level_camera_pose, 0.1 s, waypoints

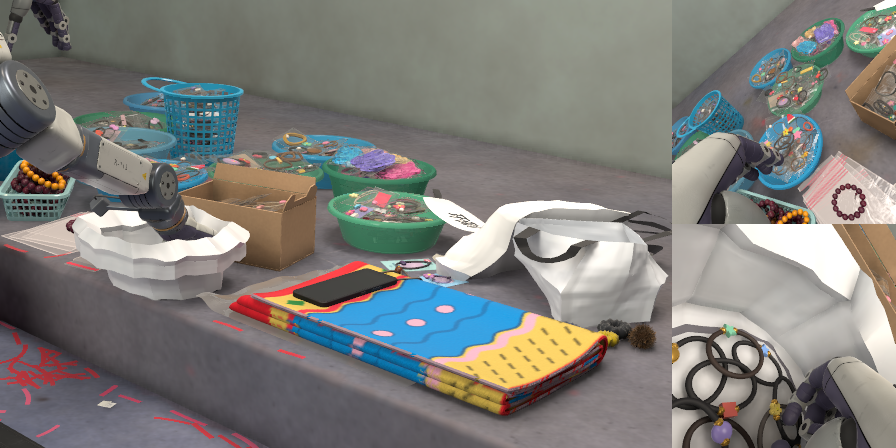R -209 619 1736, 20 98 -7, 31 0 95, 5, tips 17 32 107, 18 61 108, 6 43 74, -10 40 67, -22 39 60. L -505 260 1937, 0 100 0, -66 0 -75, 96, tips 15 12 123, 21 -106 124, 4 -106 125, -13 -107 122, -28 -104 102. Camera 620, 1 28 96, 100 -4 0
R448655684520598493531500595005t500500500i500500500m500500500r500500500l500500500 L374565734500600500434500425096t500500500i500500500m500500500r500500500l500500500

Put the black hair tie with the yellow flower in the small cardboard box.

R448654684520598493531500595006l501500500
